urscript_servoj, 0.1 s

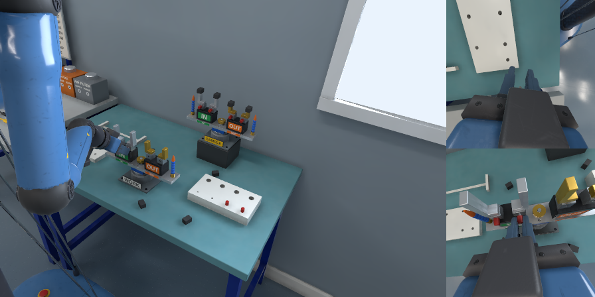R joints -38 -25 114 -32 -55 49, 394 -92 136, 71 0 -71, 0 -100 0, 11. L joints 25 3 92 15 -108 -129, 400 304 103, -10 -32 -94, -96 29 0, 25. Torso joints 837. Base. Camera -278 -787 779, 76 34 -55, 46 -88 10
servoj([-0.6683, -0.4329, 1.9854, -0.5614, -0.9639, 0.8510]) # right
rq_move(224) # right
servoj([0.4396, 0.0592, 1.6023, 0.2670, -1.8897, -2.2535]) # left
rq_move(186) # left
set_torso([0.837])
set_base([0.000, 0.000, 0.0000])

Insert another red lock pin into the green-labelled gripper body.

servoj([-0.6520, -0.4251, 1.9829, -0.5507, -0.9599, 0.8311]) # right
rq_move(254) # right
set_base([0.000, 0.000, 0.0002])
